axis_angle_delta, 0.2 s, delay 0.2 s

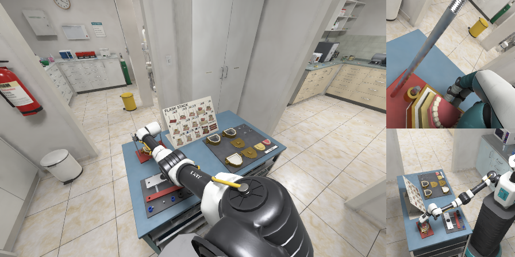R 678 -371 919, 1 0 -100, 98 -20 1, 44, tips 15 13 124, 25 72 125, 6 72 125, -10 43 56, -22 42 51. Base. Head -51 38. Camera 48 -71 1558, 50 -61 -62, -77 -63 0

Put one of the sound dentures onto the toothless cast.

position: 0.0 0.0 -0.8; rotation: -0.47 -0.87 -0.11 0.1; gripper: 3.0; thumb: 0.1 2.0 -0.3; index: -0.1 -0.9 -0.2; middle: 0.0 -0.8 -0.2; ring: 0.0 0.0 0.0; little: 0.0 0.0 0.0
base: 0.0 0.0 0.0
